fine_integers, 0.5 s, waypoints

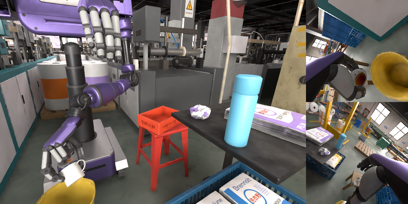R 650 129 983, 0 0 -100, 100 0 0, 168, tips 26 -18 216, 37 182 218, 7 183 219, -22 184 213, -49 181 180. L 628 -82 462, 40 21 -89, -46 89 0, 73, tips 27 -31 218, 42 -130 220, 11 -130 220, -17 -75 98, -39 -73 89. Camera 1311 -7 993, -84 44 -31, 45 89 2
65042,12862,98324,-22213,-22202,13,16800,2614,-1849,21619,3688,18233,21832,693,18309,21930,-2194,18379,21282,-4911,18071,18004,62756,-8204,46227,-6361,26024,1518,7302,2685,-3061,21772,4175,-12991,21960,1105,-12975,21953,-1724,-7475,9841,-3883,-7295,8916

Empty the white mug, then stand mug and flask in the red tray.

65062,12891,98357,-22220,-22209,-9,16800,2614,-1849,21619,3689,18233,21832,692,18309,21930,-2194,18379,21282,-4911,18071,18005,62222,-9177,46725,-4429,22959,1889,5802,2753,-5122,21484,4033,-11953,21770,1085,-11920,21691,-1746,-7514,9826,-3790,-7228,8917
